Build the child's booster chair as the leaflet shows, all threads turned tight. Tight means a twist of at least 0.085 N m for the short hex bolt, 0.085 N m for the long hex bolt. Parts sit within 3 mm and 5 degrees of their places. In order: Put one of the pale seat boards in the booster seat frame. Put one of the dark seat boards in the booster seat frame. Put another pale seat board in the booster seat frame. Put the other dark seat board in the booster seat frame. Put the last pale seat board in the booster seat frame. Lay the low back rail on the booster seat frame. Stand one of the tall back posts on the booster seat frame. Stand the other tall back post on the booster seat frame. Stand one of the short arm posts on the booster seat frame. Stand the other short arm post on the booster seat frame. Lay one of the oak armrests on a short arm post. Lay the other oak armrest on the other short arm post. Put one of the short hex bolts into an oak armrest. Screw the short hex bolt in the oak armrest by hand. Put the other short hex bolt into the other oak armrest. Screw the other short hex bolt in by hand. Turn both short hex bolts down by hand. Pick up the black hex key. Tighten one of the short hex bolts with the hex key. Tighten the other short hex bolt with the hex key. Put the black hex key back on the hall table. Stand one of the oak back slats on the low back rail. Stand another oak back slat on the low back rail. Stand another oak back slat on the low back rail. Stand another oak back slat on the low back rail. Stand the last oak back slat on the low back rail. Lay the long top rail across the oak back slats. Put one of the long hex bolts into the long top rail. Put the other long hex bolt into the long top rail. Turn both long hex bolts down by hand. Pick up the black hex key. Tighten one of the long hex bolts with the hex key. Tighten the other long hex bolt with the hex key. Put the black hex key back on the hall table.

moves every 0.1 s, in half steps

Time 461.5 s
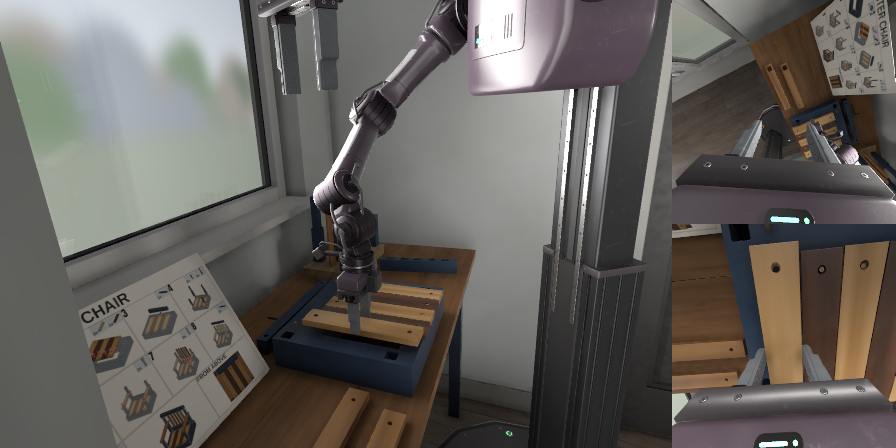C517 R505616433499600500542500591050e524511497 L492500363500600501442499581063e561418335

R505502505
R506504507500500498500
R505506505
R503506503
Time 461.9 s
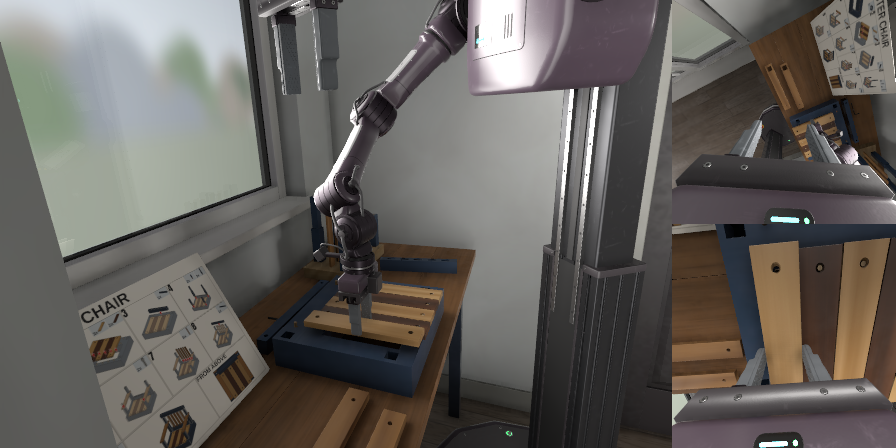C517 R506618434500600500542500591050e524511498 L492500363500600501442499581063e561418335

R503506503
R503508503
R502508501
R502506501
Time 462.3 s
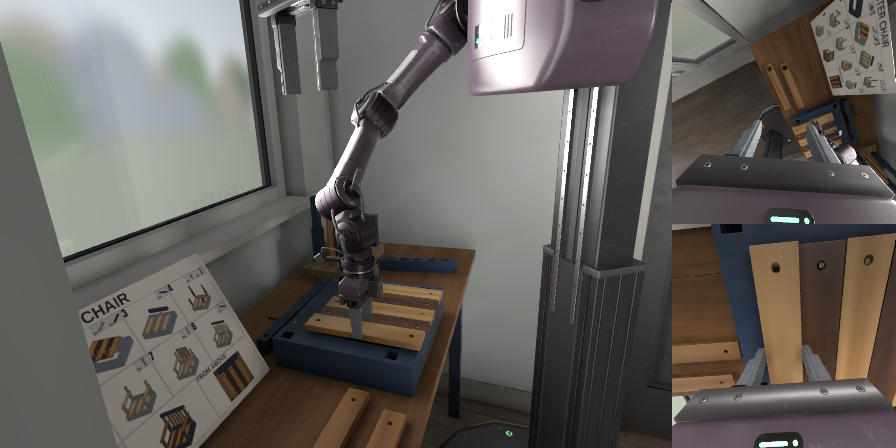C517 R506619434500600500542500591050e525512497 L492500363500600501442499581063e561418335

hold
hold
R500498502 L503496503
hold
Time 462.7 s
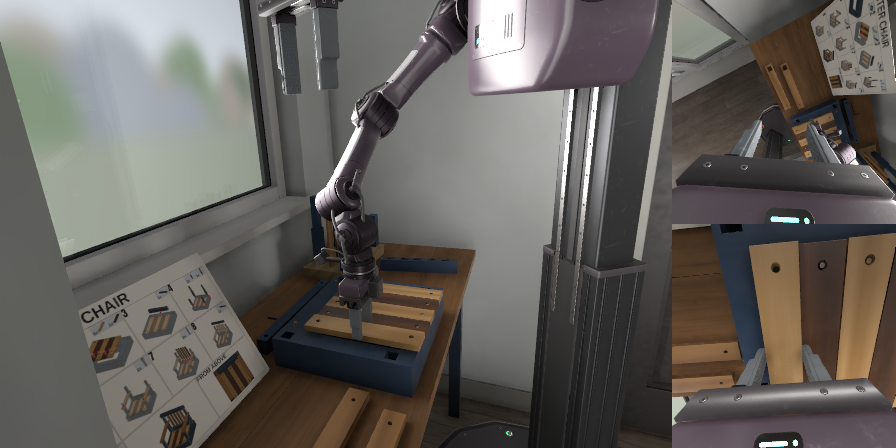C517 R506620434500600500542500591050e525512496 L492500363500600501442499581063e561418335

hold
hold
R502498501500500500513
hold
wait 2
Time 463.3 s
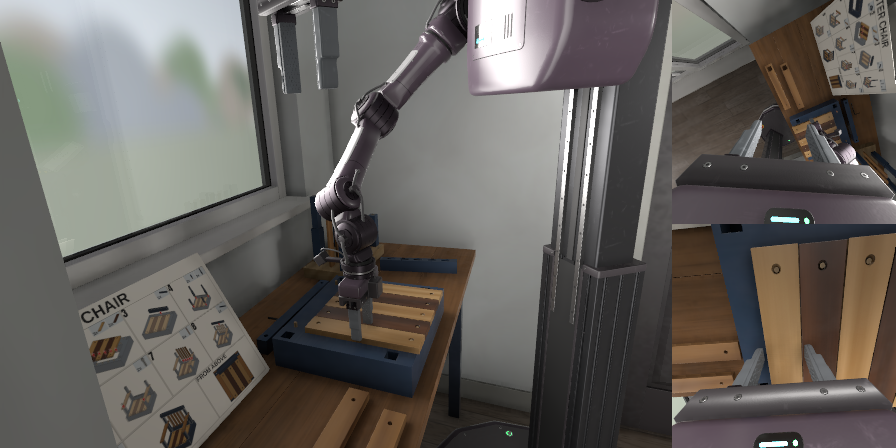C517 R506620434501600500542500591063e525512496 L492500363500600501442499581063e561418335

hold
hold
R501494504
R503476503
R505464511
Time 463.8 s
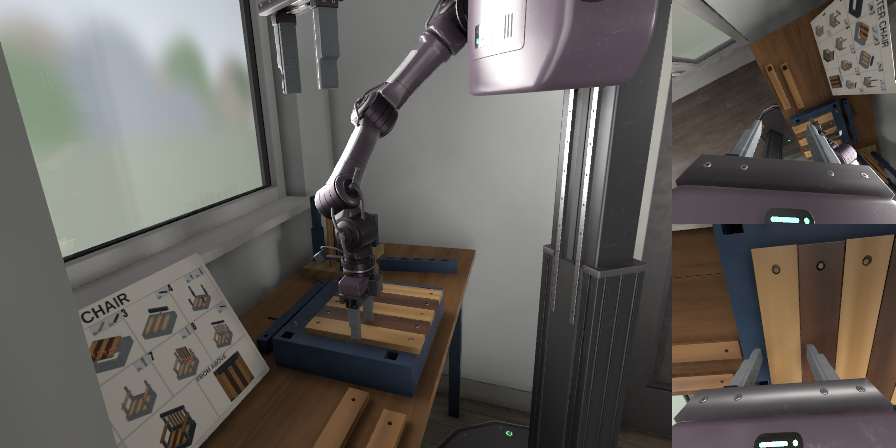C517 R506618434501600500542500591063e524511498 L492500363500600501442499581063e561418335

R516464537
R529474565500498500500
R538488583500496500500
R542500592500496500500
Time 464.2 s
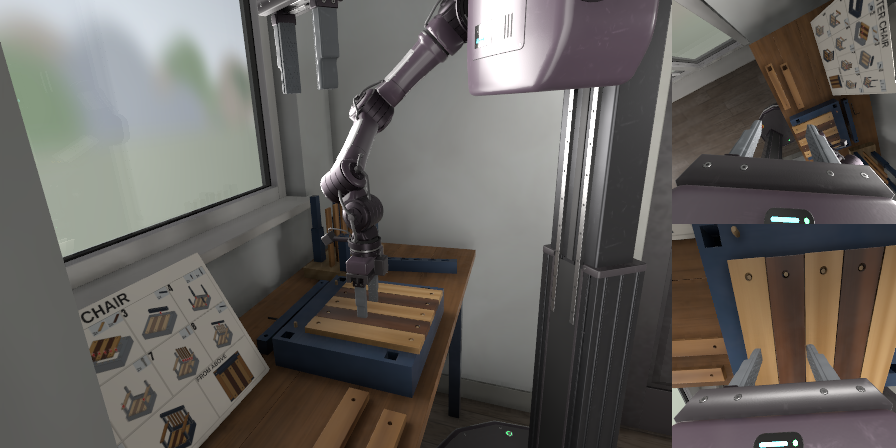C517 R511612446500600500540500592063e524509513 L492500363500600501442499581063e561418335

R543504596
R543504596500496500500
R543504594
R542504592500496500500
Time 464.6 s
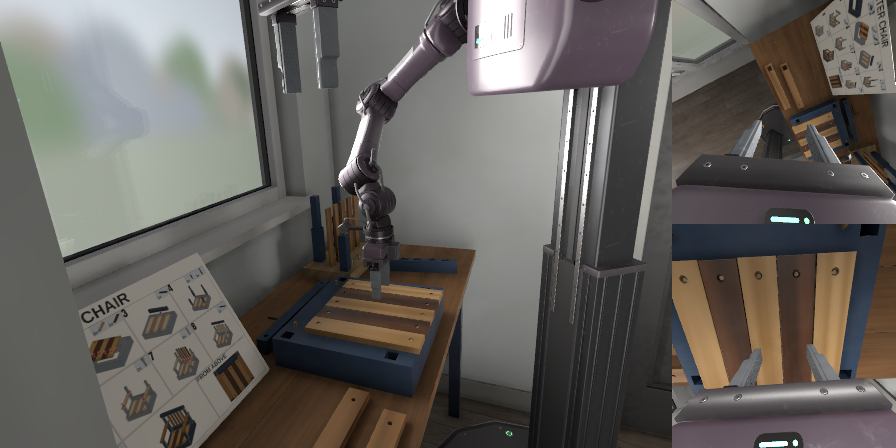C517 R521613467500600500538500593063e531505532 L492500364500600501442499581063e561418335

R542504592
R543504594500498500500
R543504594500496500500
R543504594500496500500
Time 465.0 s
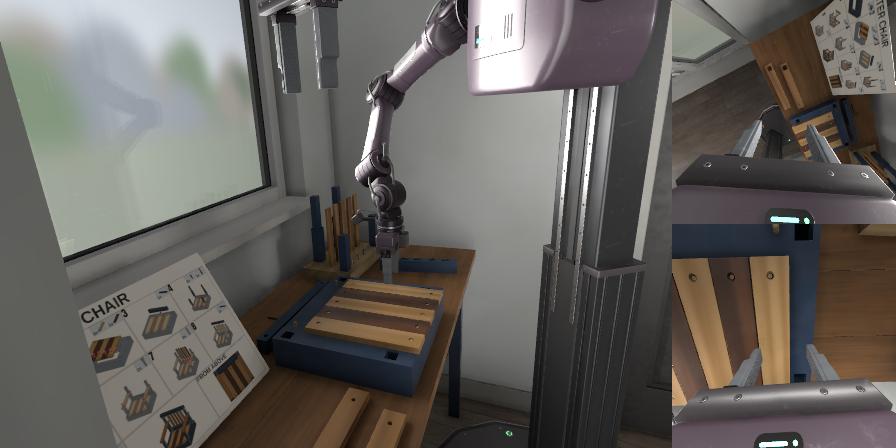C517 R529614485500600500536500593063e539497548 L492500364500600501442499581063e561418335

R543504594500496500500
R543502594
R542502592500498500500
R542504592500496500500
